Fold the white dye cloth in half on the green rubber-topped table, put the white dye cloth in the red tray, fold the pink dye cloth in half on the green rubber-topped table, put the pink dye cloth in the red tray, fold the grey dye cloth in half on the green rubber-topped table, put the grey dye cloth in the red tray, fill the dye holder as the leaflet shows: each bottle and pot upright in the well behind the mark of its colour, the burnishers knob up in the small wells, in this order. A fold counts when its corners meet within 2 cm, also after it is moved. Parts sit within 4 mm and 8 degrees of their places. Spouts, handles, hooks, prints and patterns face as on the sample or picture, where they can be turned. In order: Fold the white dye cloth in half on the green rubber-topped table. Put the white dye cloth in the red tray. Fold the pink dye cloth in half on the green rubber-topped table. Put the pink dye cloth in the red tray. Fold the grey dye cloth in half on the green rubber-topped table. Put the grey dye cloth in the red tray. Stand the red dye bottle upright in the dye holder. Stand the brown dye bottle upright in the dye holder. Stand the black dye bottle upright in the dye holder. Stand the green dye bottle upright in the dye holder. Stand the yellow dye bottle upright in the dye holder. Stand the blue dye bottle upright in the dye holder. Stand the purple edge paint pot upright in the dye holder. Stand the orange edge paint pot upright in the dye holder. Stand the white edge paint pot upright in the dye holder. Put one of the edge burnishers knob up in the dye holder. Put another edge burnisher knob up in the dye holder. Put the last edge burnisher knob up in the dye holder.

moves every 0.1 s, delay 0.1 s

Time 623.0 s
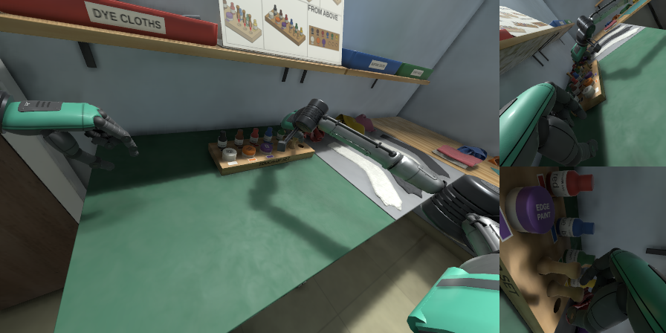C539 R554568392560568542443499582021t515521624i515572625m506543574r490540566l479538559e600541294 L442559318536590523424543451021t515478624i515429625m506456575r490460566l478461559e400571229 E472520

R500490500
R500487499
R501487499
R500488499
R500491500
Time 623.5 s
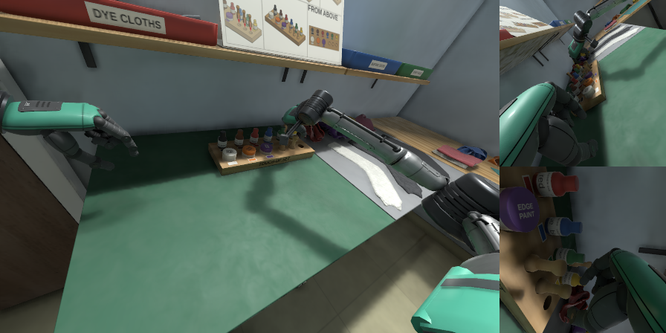C539 R554562392559568542443499582021t515521624i515572625m506543574r490540566l479538559e600540295 L442559318536590523424543451021t515478624i515429625m506456575r490460566l478461559e400571229 E472520

R500492500
R500494500
R500496500
hold
hold
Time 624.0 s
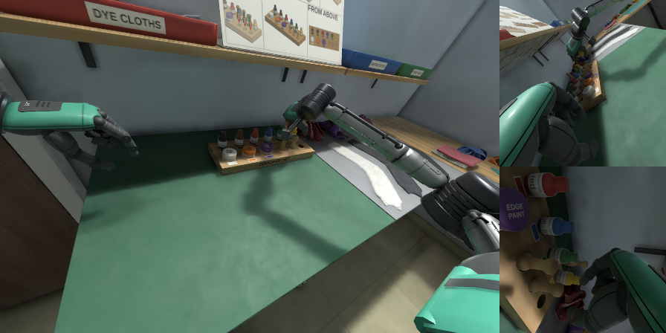C539 R554559392559568542443499582021t515521624i515572625m506543574r490540566l479538559e600540295 L442559318536590523424543451021t515478624i515429625m506456575r490460566l478461559e400571229 E472520

hold
B500494500
B501482500
B501466501
R504502502500500501500 B502453501
B502446501
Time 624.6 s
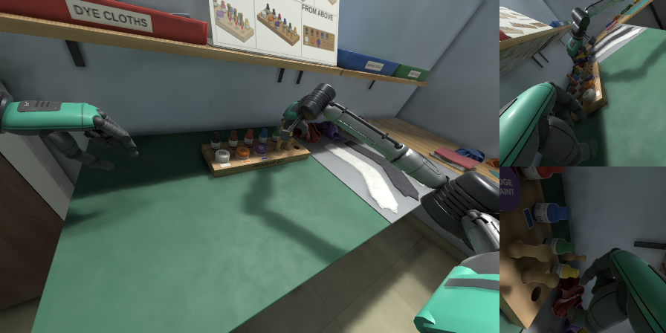C538 R558560391559568543442499582021t515521624i515572625m506543574r490540566l479538559e604540294 L447559317536590524425543450021t515478624i515429625m506456575r490460566l478461559e404572226 E472520

B502448500
B502456500
B502469500
B501485501
hold
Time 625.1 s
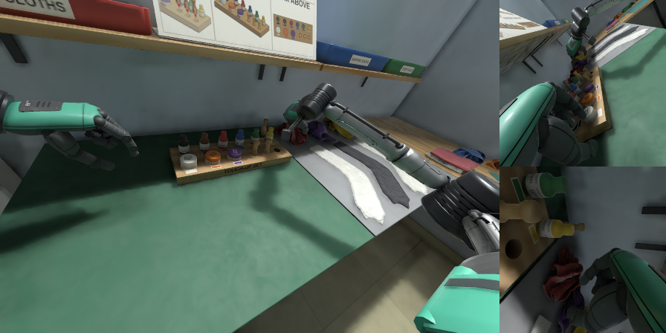C539 R559561393559569542443498582021t515521624i515572625m506543574r490540566l479538559e604541295 L447560320536591523424542451021t515478624i515429625m506456575r490460566l478461559e404572230 E472520

hold
R499498498
hold
hold
hold
